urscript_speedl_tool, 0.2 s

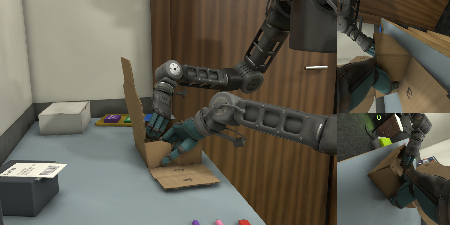R -61 319 1125, -48 87 -8, 23 4 -97, 4, tips 15 39 123, 21 58 124, 4 59 124, -12 59 122. L -18 327 922, -71 67 -19, 25 -2 -97, 0, tips 15 -41 123, 24 -52 124, 4 -53 124, -12 -52 122. Base. Camera 349, 0 21 98, 100 2 0

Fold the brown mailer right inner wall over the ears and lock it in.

speedl(in_tool([0.010, -0.003, 0.023, -0.07, -0.54, -0.02]), a=5) # right
rq_move(255) # right
set_thumb([0.004, 0.010, -0.012]) # right
set_index([0.000, 0.000, 0.000]) # right
set_middle([0.000, -0.005, -0.002]) # right
set_ring([0.000, -0.018, -0.008]) # right
speedl(in_tool([0.000, 0.000, 0.000, 0.00, 0.00, 0.00]), a=5) # left
rq_move(255) # left
set_thumb([0.000, 0.000, 0.000]) # left
set_index([0.000, 0.000, 0.000]) # left
set_middle([0.000, 0.000, 0.000]) # left
set_ring([0.000, 0.000, 0.000]) # left
set_base([0.000, 0.000, 0.00])
